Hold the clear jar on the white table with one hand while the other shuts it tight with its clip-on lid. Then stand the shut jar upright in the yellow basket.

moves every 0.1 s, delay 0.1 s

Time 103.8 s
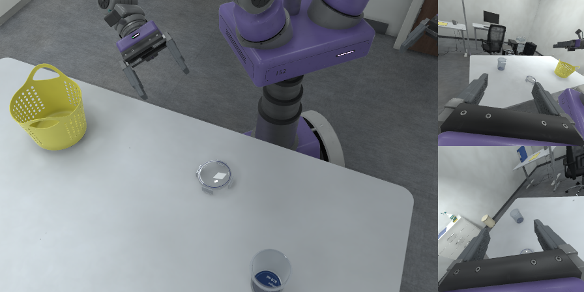C554 R473656405548533419414536464094e486577470 L615657423427527437434497575094e645580501

hold
R503503496501500501500
R508507489502500502500
R516513480503500504500
R522519472505500506500
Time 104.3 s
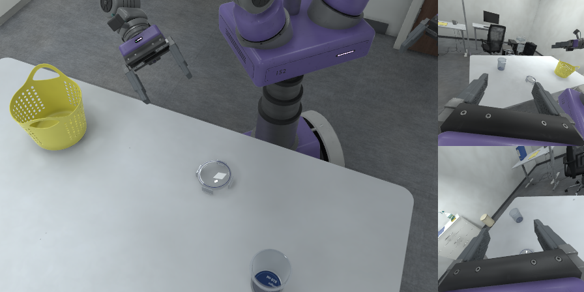C554 R476658402547535419413535464094e486576469 L615657423427527437434497575094e645580501

R526523466506501508500
R528525464507501509500
R529526463507500509500
R529526462507500509500
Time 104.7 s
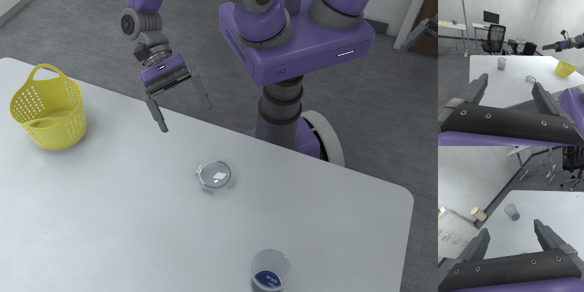C554 R487668387543547423410528468094e487577466 L615657423427527437434497575094e645580501

R529526462507501509500
R529525462507501509500
R529525462507501509500
R529525462507501508500
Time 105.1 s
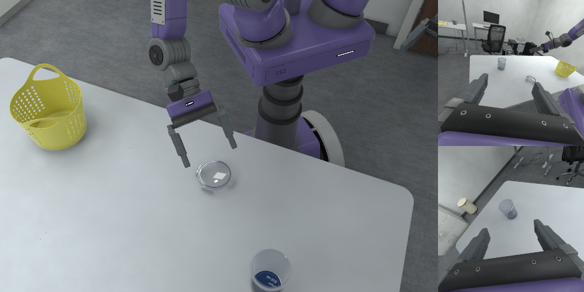C554 R499679371536560428407520470094e485581456 L615657423427527437434497575094e645580501

R529525462507501508500
R529525462507501509500
R529526462507500509500
R529525463507500509500
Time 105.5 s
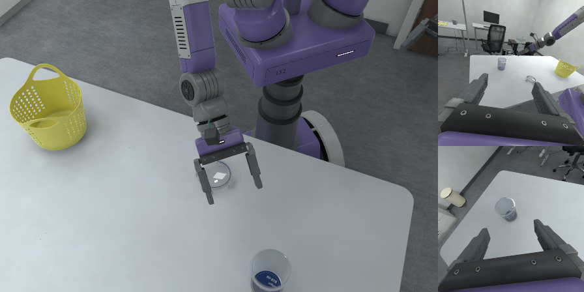C554 R512690355527571435405511473094e487589441 L615657423427527437434497575094e645580501

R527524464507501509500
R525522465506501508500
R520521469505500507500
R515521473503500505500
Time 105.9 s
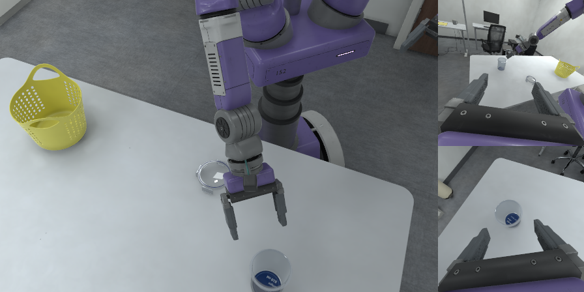C554 R523700340518580443404503473094e499597425 L615657423427527437434497575094e645580501

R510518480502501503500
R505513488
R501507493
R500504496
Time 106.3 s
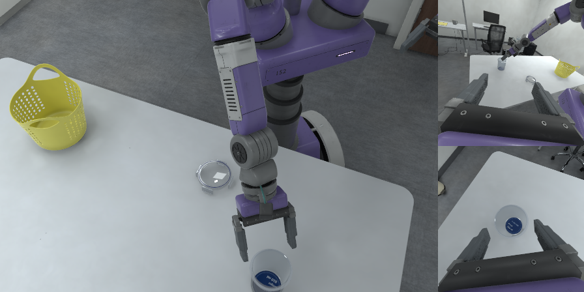C554 R527707333515582445403500474094e505606417 L615657423427527437434497575094e645580501

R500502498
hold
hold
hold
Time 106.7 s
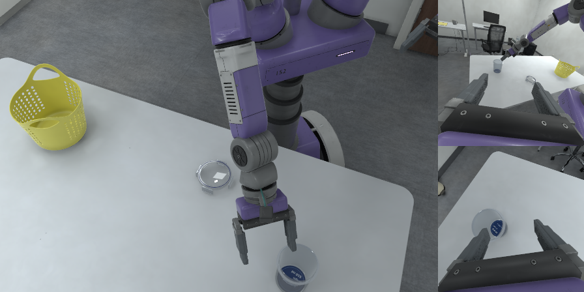C554 R527708332515582445403500474094e505607416 L615657423427527437434497575094e645580501

hold
R501500501
R507497504
R515494507
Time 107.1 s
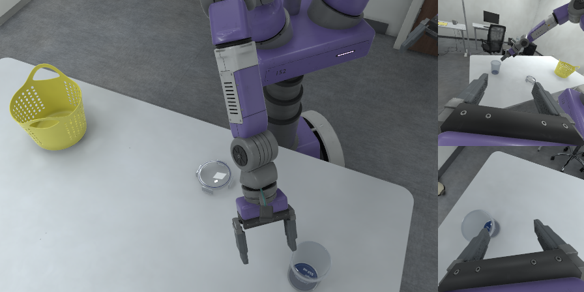C554 R527708332515582445403500474094e506607416 L615657423427527437434497575094e645580501

R524492511
R528492513499500501500
R525498508
R518505501
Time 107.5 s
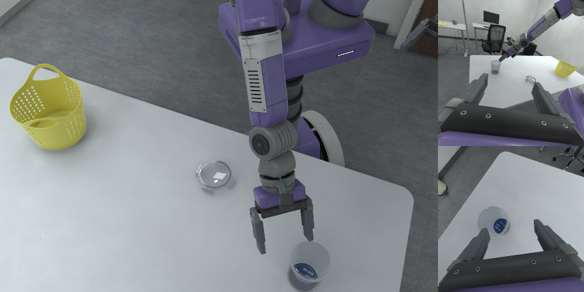C554 R537705337515582444403499474094e516601418 L615657423427527437434497575094e645580501

R509509496
R503507495
R501504497
R500503499
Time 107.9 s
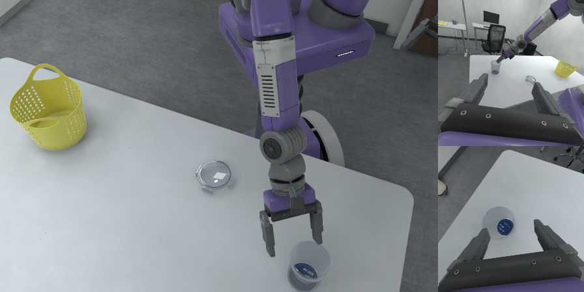C554 R541708335514582444403499474094e523603417 L615657423427527437434497575094e645580501

hold
hold
hold
hold
R507494504
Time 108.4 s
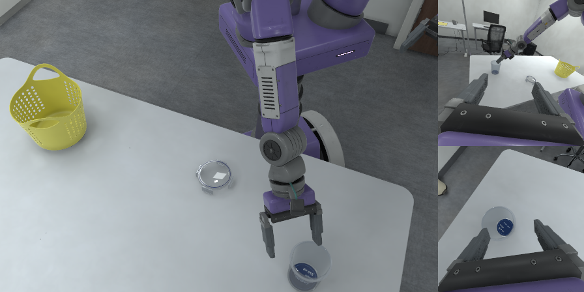C554 R541708335514582444403499474094e523604416 L615657423427527437434497575094e645580501

R514490508501500499500
R518492507
R516499503
R511505499
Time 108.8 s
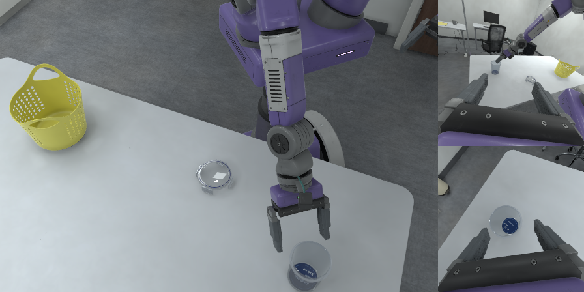C554 R546705338515582445403500474094e525601418 L615657423427527437434497575094e645580501

R505507496
R502505496
R500503498
hold
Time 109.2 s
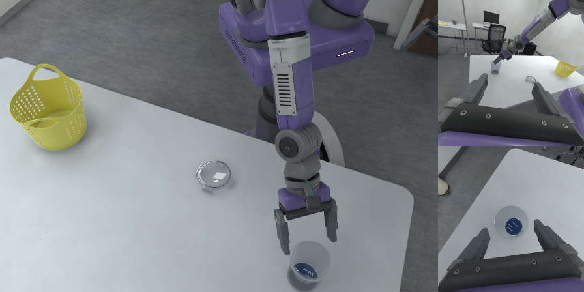C554 R549707337515582445403500474094e528603417 L615657423427527437434497575094e645580501

hold
R500500500
hold
R501501499
R501506496
R502511493
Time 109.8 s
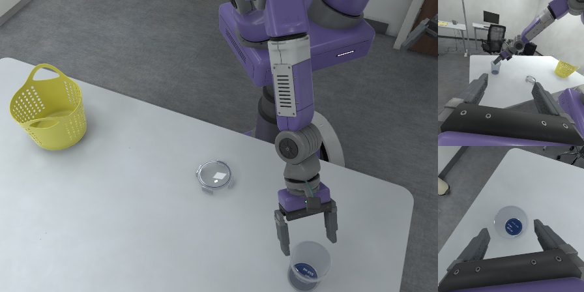C554 R549708336515582445403500474094e528604417 L615657423427527437434497575094e645580501

R502513492
R502512493
R502510493
R502509493
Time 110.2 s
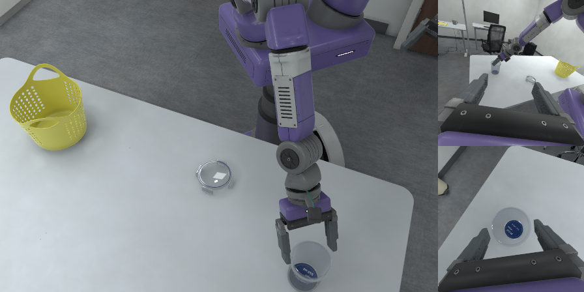C554 R550713333515582445403500474094e529609414 L615657423427527437434497575094e645580501

R502510493
R502510494
R502508494
R501507495
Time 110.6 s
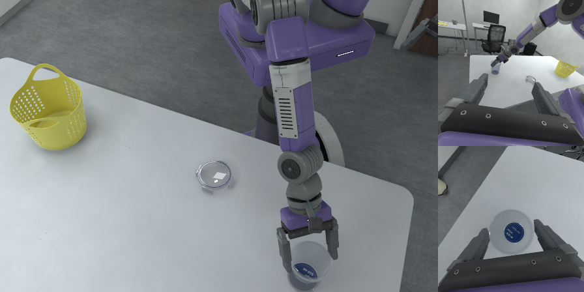C554 R550717330515582445403500474094e529613411 L615657423427527437434497575094e645580501

R501504496
R500503499
R500501500
hold
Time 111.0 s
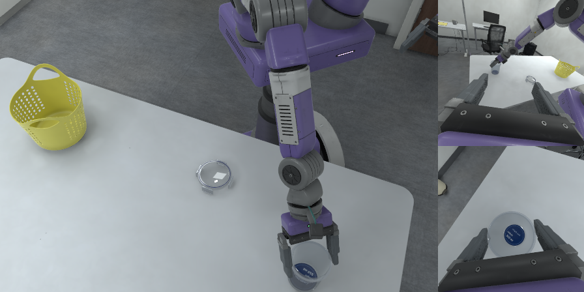C554 R551719329515582445403500474094e529616410 L615657423427527437434497575094e645580501

hold
R500500499500500500460
R500500500500500500460
R500500500500500500460
hold
R500500500500500500460
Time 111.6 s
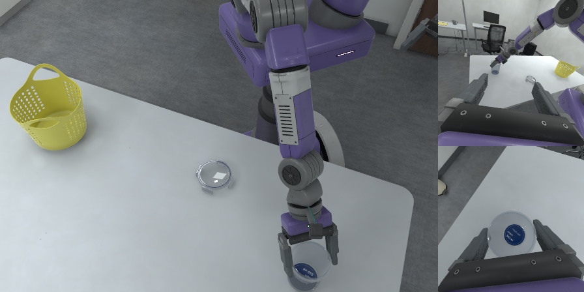C554 R551719329515582445403500474091e529616410 L615657423427527437434497575094e645580501

R500500500500500500490
R500495501500500500490 L496503498
R499485501500500500490 L490508494
R494481506 L482514489
R485485515 L474520484499501500500
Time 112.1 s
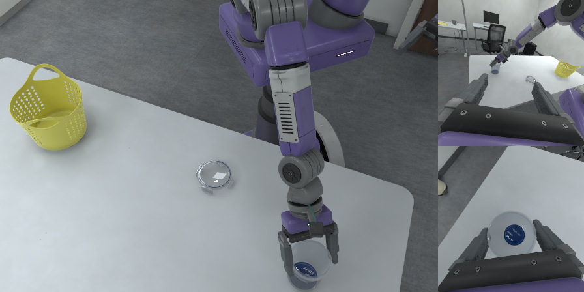C554 R551717329515582445403500474090e528614411 L613659422427527437434497575094e645581499

R475492525 L467526480
R468497532500500501500e495477513 L463529478
R464499535e493479513 L462530477500501500500
R462500536 L462530477499501500500
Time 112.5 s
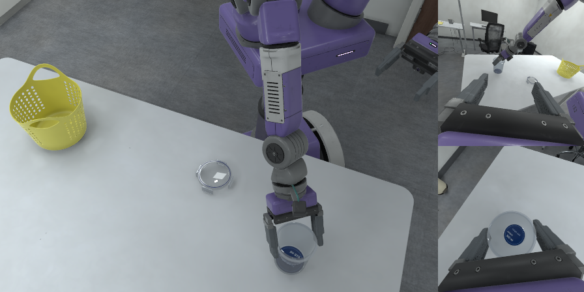C554 R541712339515582445403500474090e526604416 L600669414426526438435498576094e647588485

R465501536500499500500 L462530477
R468501532 L462529477499500500500
R473503527 L462530477
R478506522 L462530476500501500500
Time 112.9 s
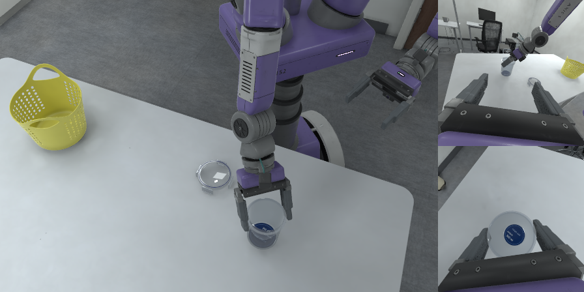C554 R526712354515582444404499473090e522598421 L584682405425525439436498577094e646600467

R485510514 L462530476499501500500
R493514507 L462530476499501500500
R497515502 L462530476
R500512500 L462529476499500500500
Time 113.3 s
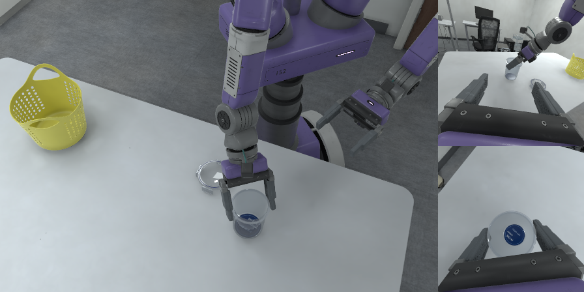C554 R520716360515582444404500473090e520599420 L567695395424524440438499578094e639614452

R500507500 L462530477499500500500
R500503500 L462530477499501500500
L464528477
L467526478
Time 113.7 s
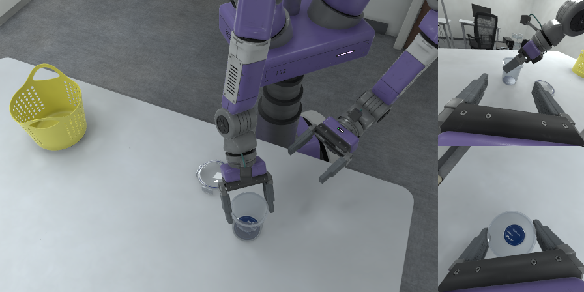C554 R520719360515582444404500473090e520601418 L551708385423523441439500579094e627629441

L469524479500500500500
L471522480
L474519480
L477516481499500500500
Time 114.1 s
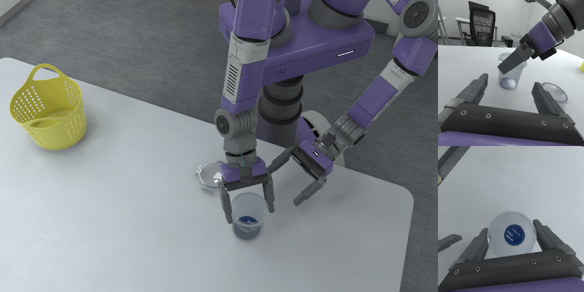C554 R520719360515582444404500473090e520601418 L537718377423523441439499580094e616643436

L482513485
L488508490
L494504493
L497502496
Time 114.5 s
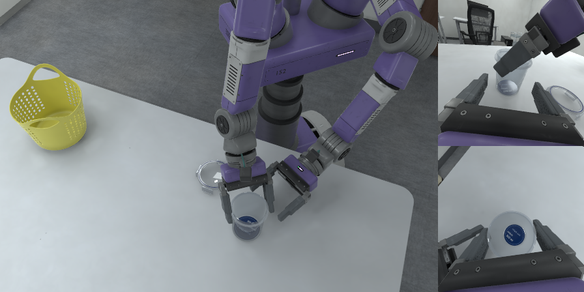C554 R520719360515582444404500473090e520601418 L529724371422522441440500580094e608651435

L499501498
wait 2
R500502500500500500510
hold
R500496501 L497501497
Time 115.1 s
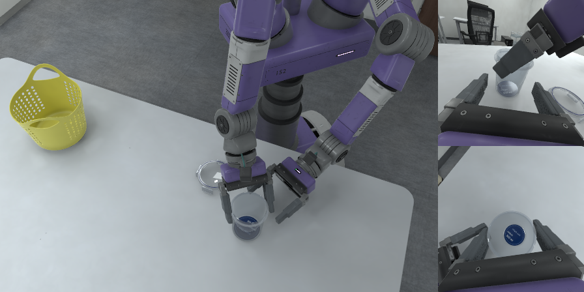C554 R520719360515582444404500473090e520601418 L528725370422522441439500580094e607652435

R499486505 L492503492
R498475507 L487505490
R497469510 L485505489
R493474515 L485505488
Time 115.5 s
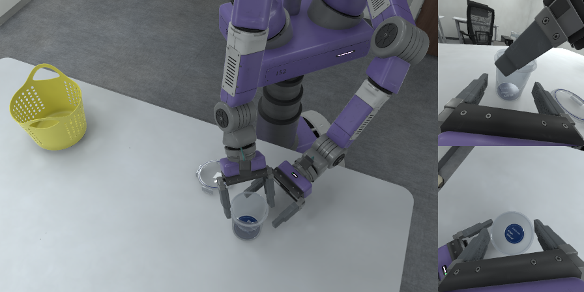C554 R519714362515582444404500473094e519596422 L525726367422522441440500580094e604655435

R487486522501499501500 L485505487
R480500530502497501500 L484505487
R474512537502496501500 L485504489
R470518541503496500500 L490503492
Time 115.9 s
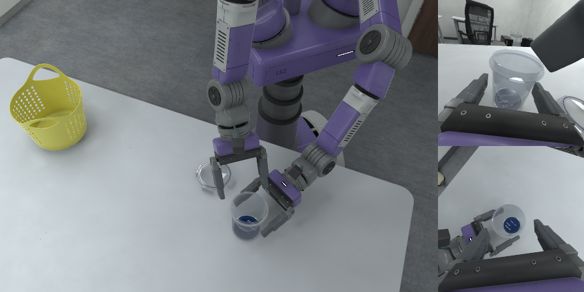C554 R514707371515582446404499471094e513589429 L518728362422522441440500580094e597661436

R470521543503496500500 L496502496
R471521541503496501500 L499500499500500500460
R475522539502496501500 L500500500501500500460
R482523534502497500500e484520487 L500500500500500500460
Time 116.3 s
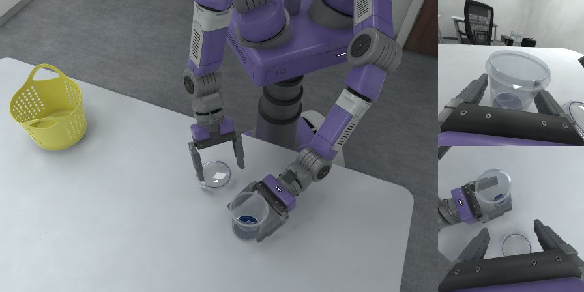C554 R502715389518585450406499466094e506593427 L515729360422522441440500580094e593663437

R491525527
R498523518 L500500500500500500460
R501517512 L501500500500500500460
R502510506 L500500500500500500490
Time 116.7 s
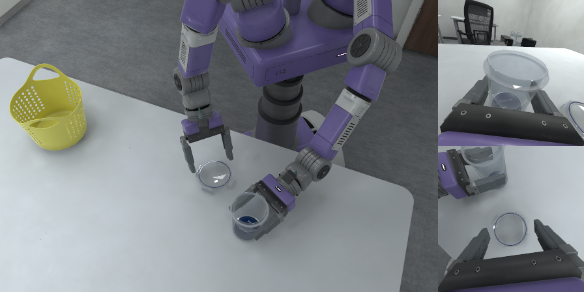C554 R497725401519585452407500463094e501602421 L515729360422523441440500580080e594663437

R501505503 L500500500500500500490
R501503501 L500500500500500500490
hold
hold
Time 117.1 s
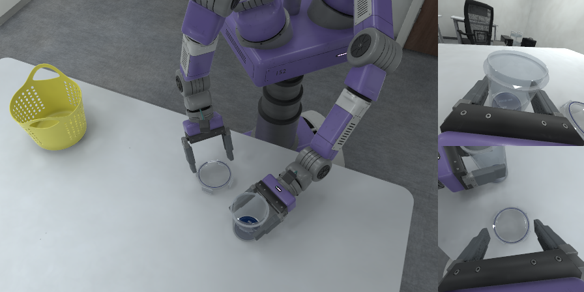C554 R497728403519585452407500463094e501606418 L515729360422523441440500580080e594663437

hold
L500501500
L500502500
L500503500
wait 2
R501506496
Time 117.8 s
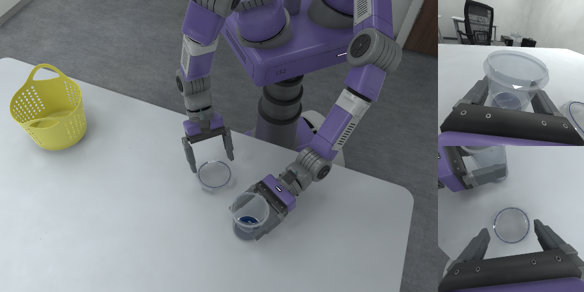C554 R497728403519585452407500463094e501606418 L515729360422522441440500580080e593664437

R503511492
R504513492
R503511493
R502510494
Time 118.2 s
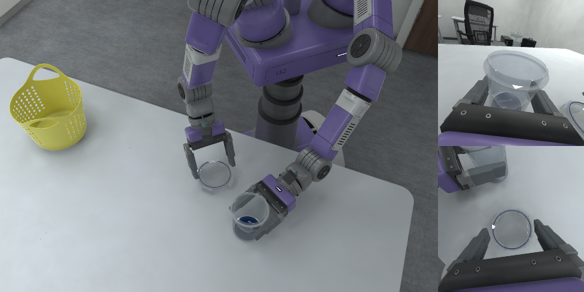C554 R499733400519586452407500463094e502610416 L515729360422522441440500580080e593664437

R501509494
R501507496
hold
R500501499
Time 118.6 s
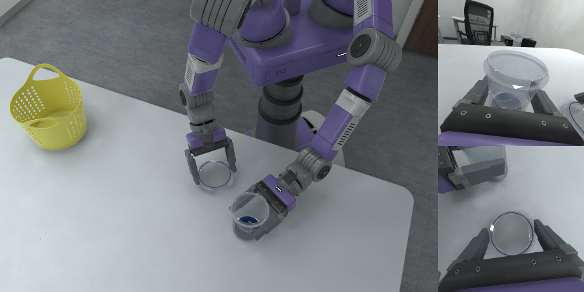C554 R499736398519585452407500463094e503613413 L515729360422522441440500580080e593664437

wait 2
R500501500500500500460
R500501500500500500460
R500500500500500500460
hold
